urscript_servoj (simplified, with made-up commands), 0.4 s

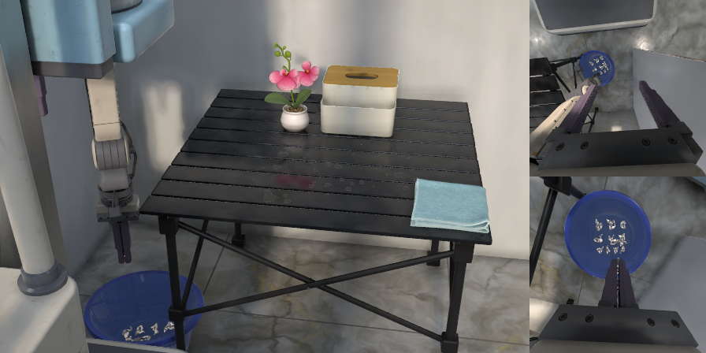R joints -25 115 64 0 1 10, 572 -49 240, 0 0 -100, -26 97 0, 2. L joints -26 49 144 0 -13 26, 496 79 599, 0 0 -100, 0 100 0, 80. Torso joints 546. Camera -544 -572 1063, 87 17 -47, 19 -98 -1
right: servoj([-0.4348, 2.0118, 1.1141, 0.0028, 0.0162, 0.1720])
right: rq_move(249)
left: servoj([-0.4534, 0.8595, 2.5109, -0.0038, -0.2290, 0.4565])
left: rq_move(0)
set_torso([0.546])

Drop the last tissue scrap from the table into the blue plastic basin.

right: servoj([-0.4347, 2.0124, 1.1130, 0.0030, 0.0168, 0.1718])
right: rq_move(78)
